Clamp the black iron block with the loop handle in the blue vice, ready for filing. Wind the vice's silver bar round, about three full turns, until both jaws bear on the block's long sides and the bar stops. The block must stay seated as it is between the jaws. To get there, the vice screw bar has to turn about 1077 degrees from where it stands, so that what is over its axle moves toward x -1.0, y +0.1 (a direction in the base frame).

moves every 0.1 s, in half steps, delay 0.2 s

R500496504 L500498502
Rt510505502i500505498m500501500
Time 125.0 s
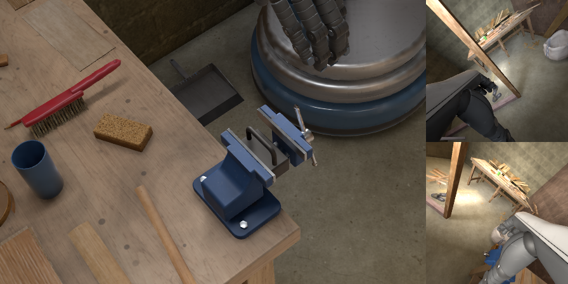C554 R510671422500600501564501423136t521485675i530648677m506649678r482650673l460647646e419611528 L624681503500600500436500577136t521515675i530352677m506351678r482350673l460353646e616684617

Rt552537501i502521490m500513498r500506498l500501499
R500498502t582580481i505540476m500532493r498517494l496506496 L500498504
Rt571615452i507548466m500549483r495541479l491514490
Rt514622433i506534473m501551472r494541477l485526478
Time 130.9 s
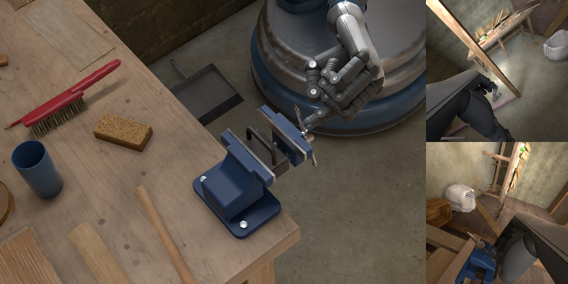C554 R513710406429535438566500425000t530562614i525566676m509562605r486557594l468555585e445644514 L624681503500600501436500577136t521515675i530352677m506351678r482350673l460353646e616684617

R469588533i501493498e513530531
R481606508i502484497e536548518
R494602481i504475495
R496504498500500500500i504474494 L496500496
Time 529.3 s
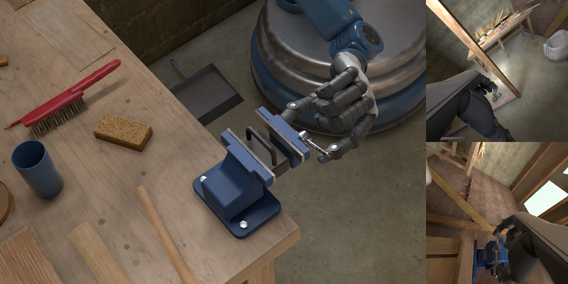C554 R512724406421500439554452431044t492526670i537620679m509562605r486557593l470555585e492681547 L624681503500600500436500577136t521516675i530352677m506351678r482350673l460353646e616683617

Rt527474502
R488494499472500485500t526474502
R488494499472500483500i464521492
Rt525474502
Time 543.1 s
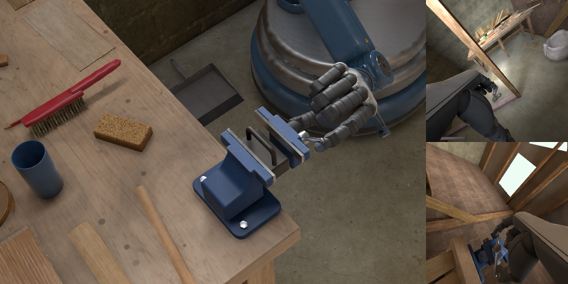C554 R513724405421498439536418456044t493526670i538621679m509562605r486557593l470555585e504682534 L624681503500600500436500577136t521516675i530352677m506351678r482350673l460353646e616683617

Rt529473502
R490494501470500483500t525474502i463519492
Rt529473502i464518492
R490494501470500481500t524474502
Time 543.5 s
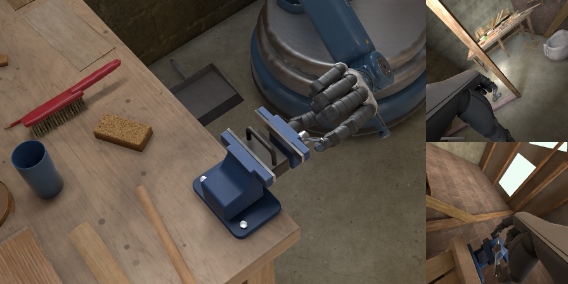C554 R513724405420498440536418456044t494526670i538621679m509562605r486557593l470555585e505682534 L624681503500600500436500577136t521516675i530352677m506351678r482350673l460353646e616683617

Rt528473503
R490494501470500483500t525474502
Rt530474502i463519493
R488496501470500483500t525474502
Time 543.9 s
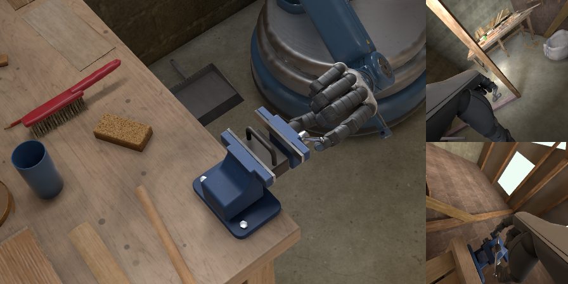C554 R513724405420498440534416457044t494526670i538620678m509562605r486557593l470555585e505682534 L624681503500600500436500577136t521516675i530352677m506351678r482350673l460353646e615683617

Rt530474503
R490494501468502483500t525474502i463518493
Rt530474502
Rt525474502
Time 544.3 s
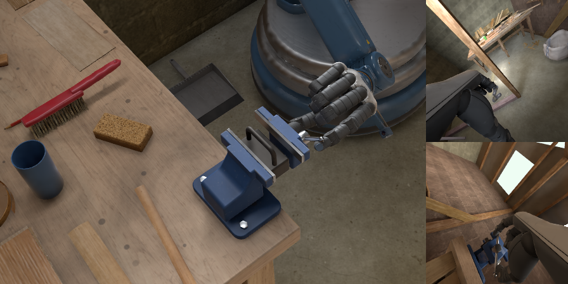C554 R513724405421499439533416458044t493526670i538621679m509562605r486557593l470555585e505682534 L624681503500600500436500577136t521516675i530352677m506351678r482350673l460353646e615683617

R490494501470500483500t528473503i463518494
Rt525474503
R490494499468502483500t530474502
Rt525474502
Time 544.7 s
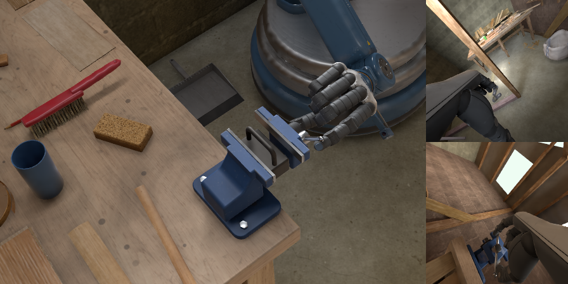C554 R513724405421499439533415459044t493526670i538621679m509562605r486557593l470555585e506682533 L624681503500600501436500577136t521516675i530352677m506351678r482350673l460353646e615683617

R490494501470502483500t529474502
R488494501470502483500t527474502
R488494501470502483500t530473502i463519492
R488494501470502483500t526474502
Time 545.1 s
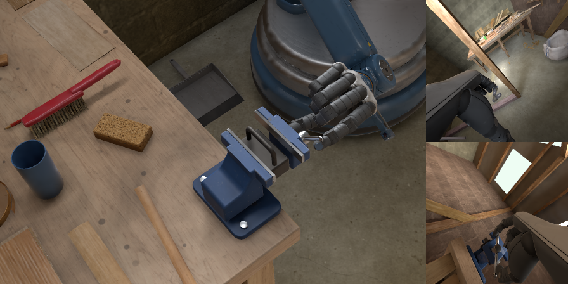C554 R513724405421498439532414461044t493525670i538620680m509562605r486557593l470555585e506681533 L624681503500600500436500577136t521516675i530352677m506351678r482350673l460353646e616683617

R490494501470502483500t531474502
R490494501468502483500t525475502
Rt528474502i463520492
R488494501470502483500t525475502
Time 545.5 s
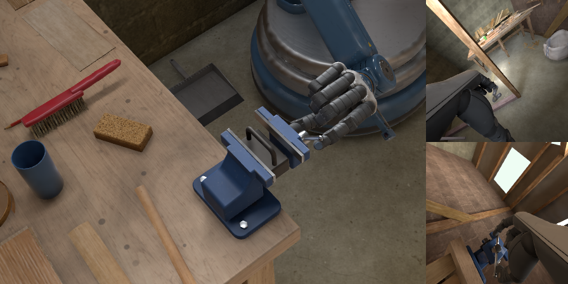C554 R513724405421499439531413461044t493525670i538620679m509562605r486557593l470555585e506681532 L624681503500600500436500577136t521516675i530352677m506351678r482350673l460353646e616683617

Rt531474503
R488496501468504485500t531475503
R488494501468504483500t527475502
Rt530475502i463521492
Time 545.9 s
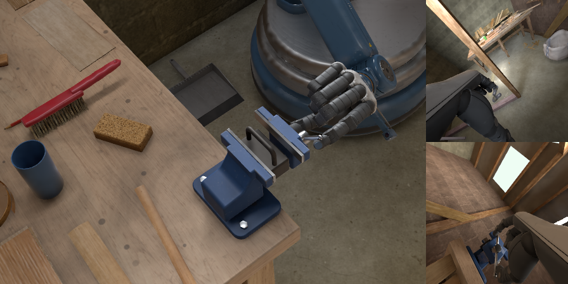C554 R513724404421499439530412462044t493525670i538620679m509562605r486557593l470555585e507681532 L624681503500600500436500577136t521516675i530352677m506351678r482350673l460353646e615683617

Rt528474502
R490494501470502483500t524474502
Rt528474503i462520493
R490494501468502483500t524474502
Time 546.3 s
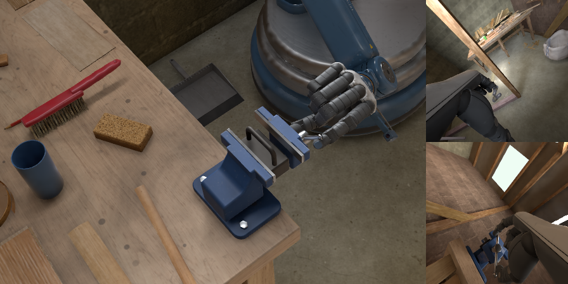C554 R513724405421499439529412464044t494526670i539620679m509562605r486557593l470555585e508681531 L624681503500600501436500577136t521516675i530352677m506351678r482350673l460353646e615683617

Rt530474503
Rt531473502
Rt529474502
R490494499470502485500t525474502
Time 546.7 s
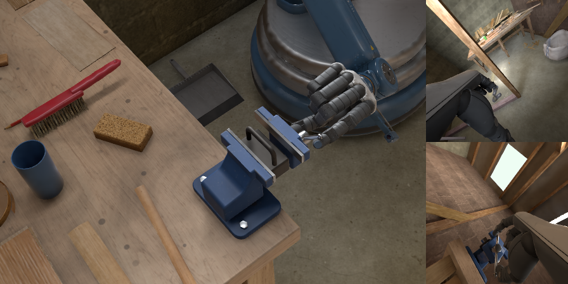C554 R513724405421499439528411465044t493526670i539620679m509562605r486557593l470555585e508681531 L624681503500600500436500577136t521516675i530352677m506351678r482350673l460353646e615683617

Rt528473502
R490494501470502483500t524474502
Rt530474502
R490494501470504483500
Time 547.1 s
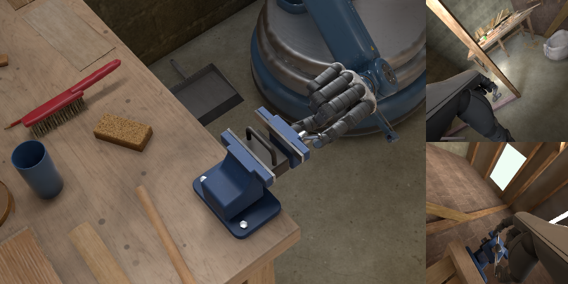C554 R513724405421499439528410466044t493526670i539620679m509562605r486557593l470555585e509681530 L624681503500600500436500577136t521516675i530352677m506351678r482350673l460353646e615683617

Rt526474502
R490494501470502483500t529473503
Rt526475502
R490494501470502483500t529473503
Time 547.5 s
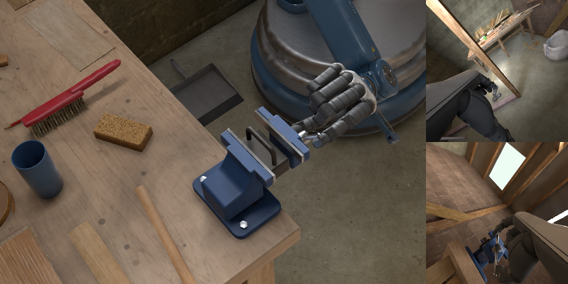C554 R513724405421498439527410467044t494526670i539620679m509562605r486557593l470555585e509681530 L624681503500600501436500577136t521516675i530352677m506351678r482350673l460353646e615683617

Rt528473503
R490494501470502483500t524474502
Rt530473503
R488494501470504485500t528475502
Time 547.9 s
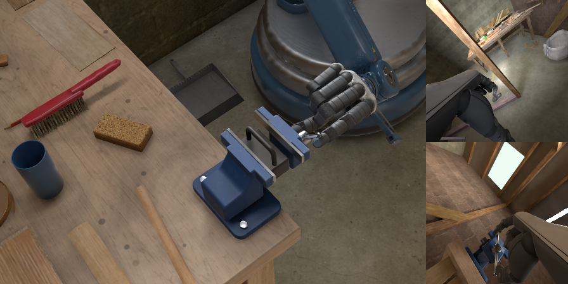C554 R513724404421498439526409468044t493526670i539620679m509562605r486557593l470555585e510681529 L624681503500600500436500577136t521516675i530352677m506351678r482350673l460353646e615683617

R490494501470504485500t525474502
R490494501470502483500t530474502
R490494501470502483500t528473503
Rt525474502
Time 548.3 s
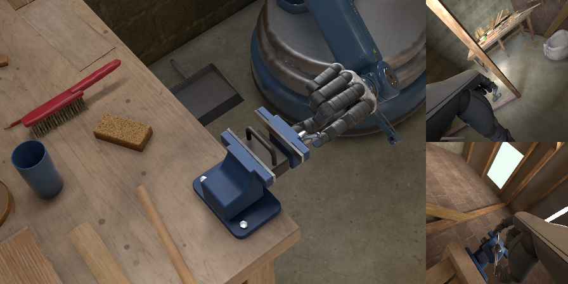C554 R513724404421498439526408469044t493526670i539620679m509562605r486557593l470555585e511681529 L624681503500600500436500577136t521516675i530352677m506351678r482350673l460353646e615683617

R488494501470504485500t530473503
Rt531474503
R490494501470504483500t530473503i462520492
Rt526474502
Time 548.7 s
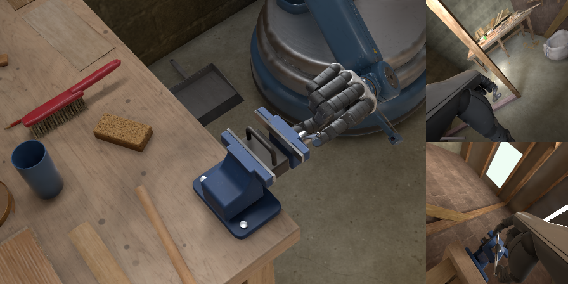C554 R513724404421499439525408470044t493526670i539620679m509562605r486557593l470555585e511681529 L624681503500600500436500577136t521516675i530352677m506351678r482350673l460353646e615683617

R490494501470502485500t525474502
R488494501470502483500t526474502
Rt531473503
R488494501470504485500t529473502
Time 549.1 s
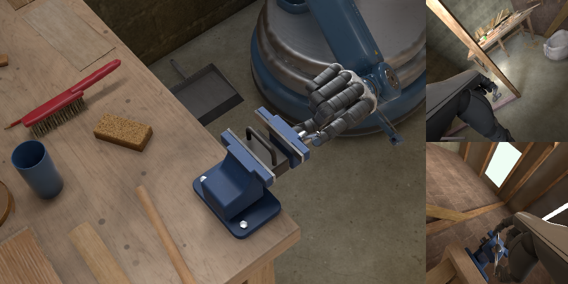C554 R513724404421499439524407471044t493526670i539620679m509562605r486557593l470555585e512681528 L624681503500600500436500577136t521516675i530352677m506351678r482350673l460353646e615683617

hold
R490494501470504485500t525474502
R490494501470504485500t524474502i462520492
R490494501470504485500t531473503
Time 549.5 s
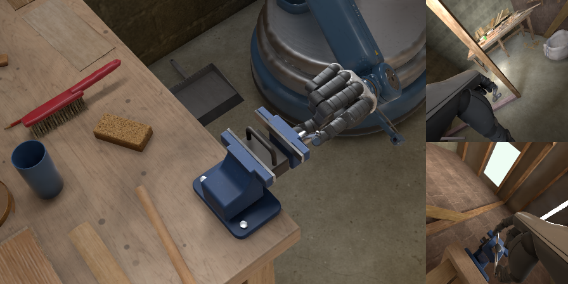C554 R513724404421499439523407472044t493526670i539620679m509562605r486557593l470555585e512681528 L624681503500600500436500577136t521516675i530352677m506351678r482350673l460353646e615683617

R488494501470504485500
R488494501470504485500t526474502
Rt525473502
R488494501470504485500t526473502
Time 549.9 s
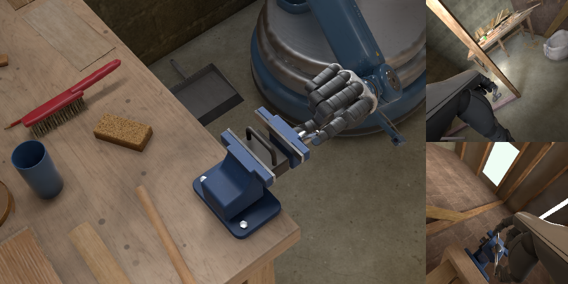C554 R513724404421499439522406474044t493526671i539620679m509562605r486557593l470555585e513681527 L624681503500600500436500577136t521516675i530352677m506351678r482350673l460353646e615683617

Rt525473502
R490494501t529473502
R490494501470504485500t531472502
Rt526474502
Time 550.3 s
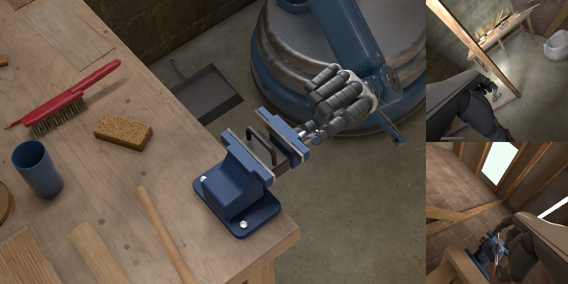C554 R513724404421499439521405475043t493526670i540621679m509562605r486557593l470555585e513681527 L624681503500600500436500577136t521516675i530352677m506351678r482350673l460353646e615683617

Rt526473502
Rt526474502
Rt531473503
Rt530472503i462519493
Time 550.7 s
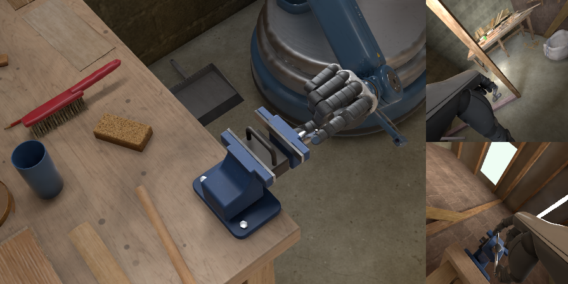C554 R513724404421499439520405476043t493526670i539621679m509562605r486557593l470555585e513681527 L624681503500600500436500577136t521516675i530352677m506351678r482350673l460353646e615683617

R490494501475504489500t525474503
R488494501483504494500t530473503
R488494501492502501500t530473502
R488492503496500504500t523474502
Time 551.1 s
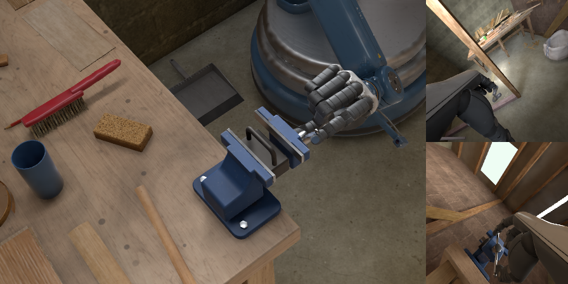C554 R513724404420499440521405475044t494526671i538621679m509562605r486557593l470555585e514681526 L624681503500600500436500577136t521516675i530352677m506351678r482350673l460353646e615683617

R488492505499500506500t523475502i468517493e498500500
R488490505499498506500t524477501i471516493e496500502
R489490507499496506500t523478501
R485488512501496508500i479515494
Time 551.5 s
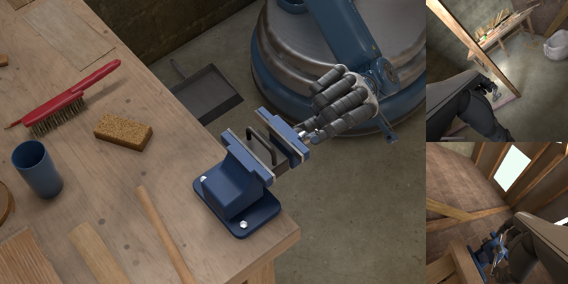C554 R513724404419499441531414460051t500520672i524623679m509562605r486557593l470555585e509682531 L624681503500600501436500577136t521516675i530352677m506351678r482350673l460353646e615683617

R485488512501498510500t520481501
R487490511501498510500i485515494
R491490507505496510500t514483500 L502498504
R496488502507496511500t503491499i487512495
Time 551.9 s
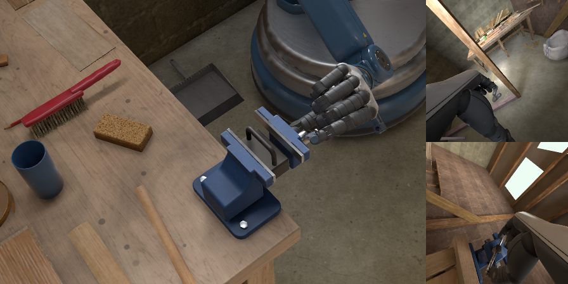C554 R512723404420499440540425448057t511514673i517623678m509562605r486557593l470555585e502682537 L624681503500600501436500577136t521516675i530352677m506351678r482350673l460353646e615683617

R500486502511498513500t498505502i488507497
R502488502516500514500t501511503i490505498 L500500504
R504494504520500514500t501511503i492496500 L500500504
R513498509515498512500t504506501i502487502
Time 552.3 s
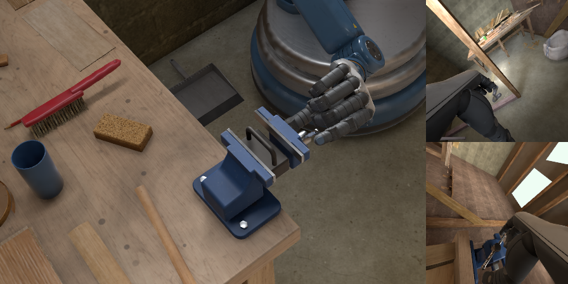C554 R511722405421498439548436440076t519503674i516638675m509562605r486557593l470555585e496681541 L624680503500600500436500577136t521516675i530352677m506351678r482350673l460353646e616683617

R520498518511498509500t500503500i504486502 L500498500
R527500527511498507500t500501500i504489501
R529496527513500509500i504495501
R522496518520500516500
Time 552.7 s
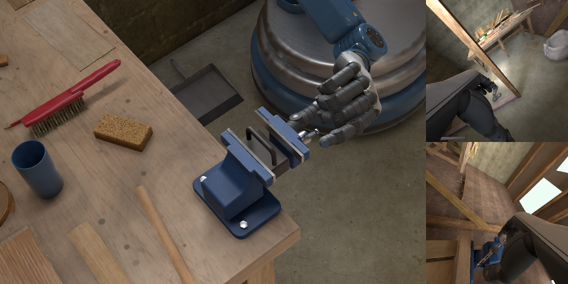C554 R514722407421498439553448433060t522512676i519624677m509562605r486557593l470555585e493681545 L624681503500600501436500577136t521516675i530352677m506351678r482350673l460353646e616683617

R509496509526500519500e497502530
R500498504530500521500
R500496504530498521500
R500496502530498521500
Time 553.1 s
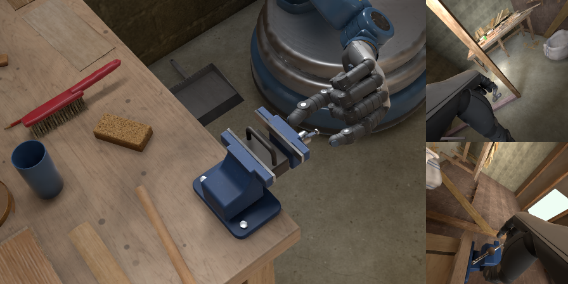C554 R518722410421499439557466426059t521511676i521621678m509562605r486557593l470555585e493681552 L624681503500600501436500577136t521516675i530352677m506351678r482350673l460353646e616683617

R500496502528498521500e489496511
R500496502528500521500e480494500
R500496504530500521500
R500496504532500521500
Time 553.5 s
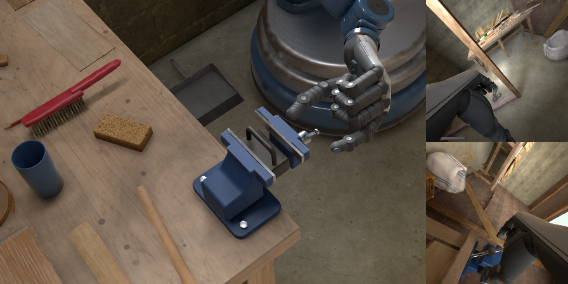C554 R518722410421499439561492421059t521511676i522621678m509562605r486557593l470555585e492681557 L624681503500600500436500577136t521516675i530352677m506351678r482350673l460353646e615683617

R500496502530500521500
R500496502530500521500e521506512
R500496502530500521500
R500496502530500521500
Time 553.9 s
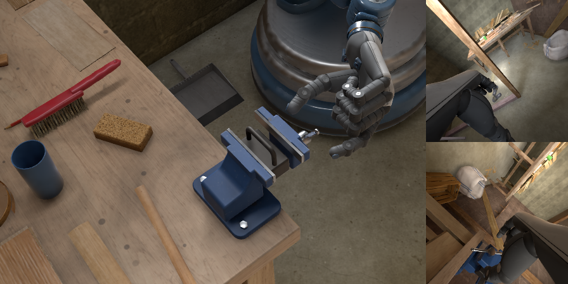C554 R518723410421500439560520422059t521512676i522621678m509562605r486557593l470555585e492681559 L624681503500600500436500577136t521516675i530352677m506351678r482350673l460353646e615683617

R500496502530500521500
R500496502530500521500
R500496502530500521500
R502496502530500521500
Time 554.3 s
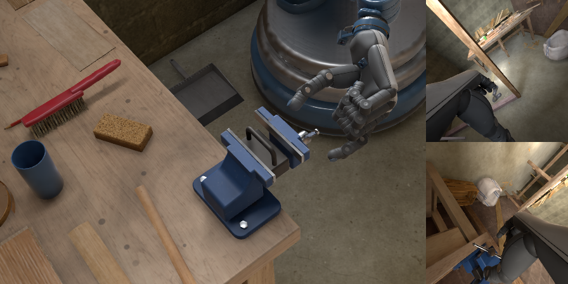C554 R518723410421501439555546430059t521512676i522621678m509562605r486557593l470555585e495682558 L624681503500600500436500577136t521516675i530352677m506351678r482350673l460353646e615683617

R502496502530500521500
R500496502530502519500
R500496502530502519500
R500496502530502521500
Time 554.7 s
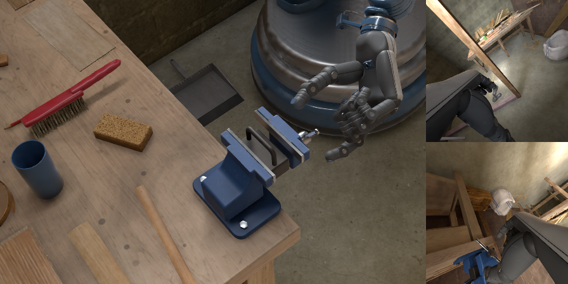C554 R518723410421501438546569443059t521512676i522621678m509562605r486557593l470555585e495682553 L624681503500600500436500577136t521516675i530352677m506351678r482350673l460353646e615683617

R500496502530502521500
R500494500530502521500
R500496500530502521500
R500496500530502521500
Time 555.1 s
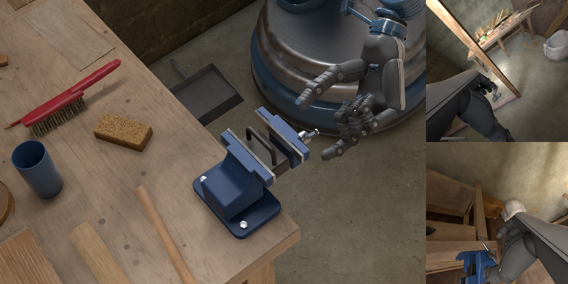C554 R518722410421503439533586461059t521512676i522621678m509562605r486557593l470555585e498682547 L624681503500600500436500577136t521516675i530352677m506351678r482350673l460353646e615683617

R500496502530504521500
R500496502528504521500
R500498502528502521500e534498462
R500496502530502521500
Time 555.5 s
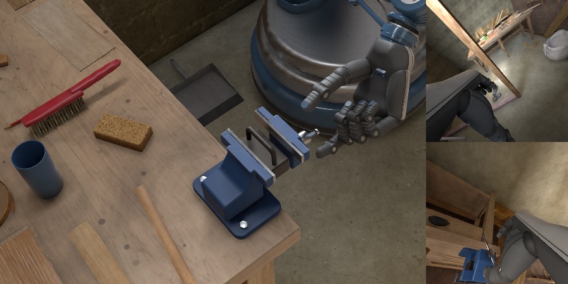C554 R518722410420503440518596481059t521512676i522621678m509562605r486557593l470555585e502682539 L624681503500600500436500577136t521516675i530352677m506351678r482350673l460353646e615683617

R500496502530502521500
R500496502531502523500
R500496500531502523500
R500496500528502521500
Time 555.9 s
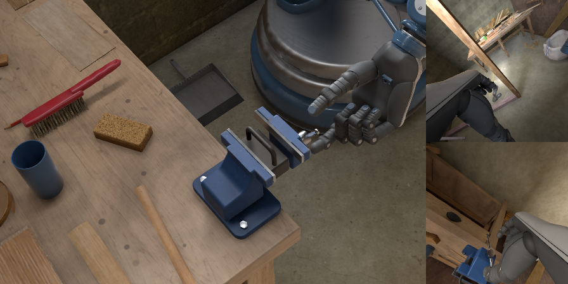C554 R518723410420503440502600503059t521512676i522621678m509562605r486557593l470555585e507681531 L624681503500600500436500577136t521516675i530352677m506351678r482350673l460353646e615683617

R500496502528502521500
R500496502530502521500
R502496500530502521500
R500498502528502521500
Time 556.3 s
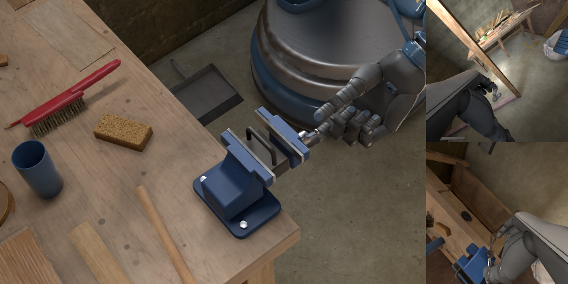C554 R518722410419503441485596525059t521512676i522621678m509562605r486557593l470555585e511680523 L624681503500600500436500577136t521516675i530352677m506351678r482350673l460353646e615683617

R500498502528502521500
R500496502530502521500
R500496502530502521500
R500496502528502521500
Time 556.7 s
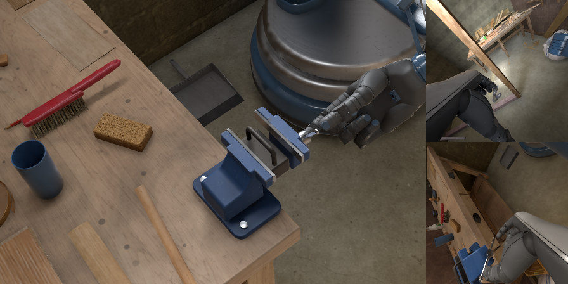C554 R518723410419503442471584545059t521512676i522621678m509562605r486557593l470555585e516677516 L624681503500600500436500577136t521516675i530352677m506351678r482350673l460353646e615683617

R500496502528502521500e545488473
R500498502530502521500e554492482
R502498504528502521500e553492484
R502498504517500512500
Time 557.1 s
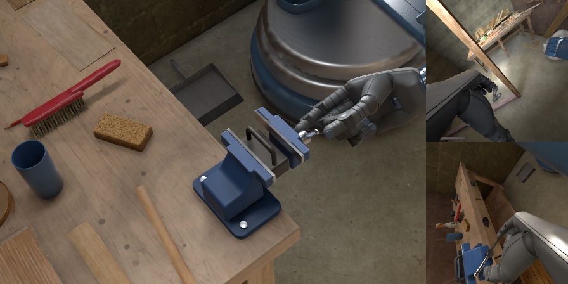C554 R518722410418502443459567562059t521512676i522621678m509562605r486557593l470555585e522675509 L624681503500600500436500577136t521516675i530352677m506351678r482350673l460353646e615683617

hold
R500496502500500500500
hold
hold
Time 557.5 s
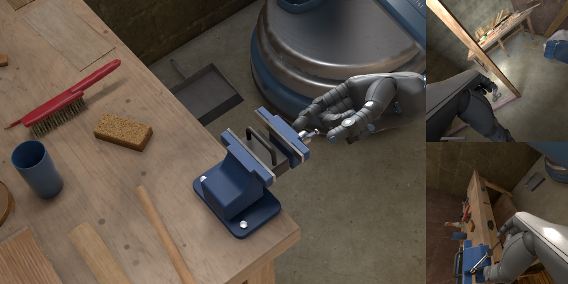C554 R518722410418502443454556569059t521512676i522621678m509562605r486557593l470555585e528674508 L624681503500600500436500577136t521516675i530352677m506351678r482350673l460353646e615683617

R489498493500502498500e516498496
R476498484500504498500e519496494
R472496481500504498500e515492486
R474496483502502498500
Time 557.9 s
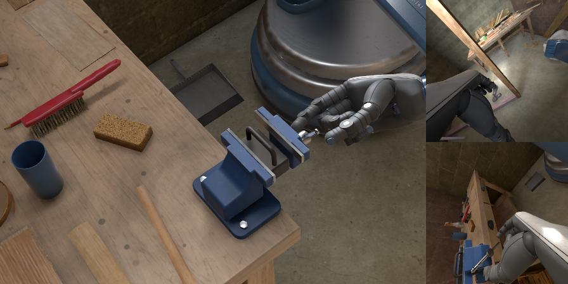C554 R517722408417503444455556569059t521512676i522621678m509562605r486557593l470555585e529674508 L624681503500600500436500577136t521516675i530352677m506351678r482350673l460353646e615683617

R479496488498502496500
R485496494493502495500
R494496499487500489500
R498496500480498486500
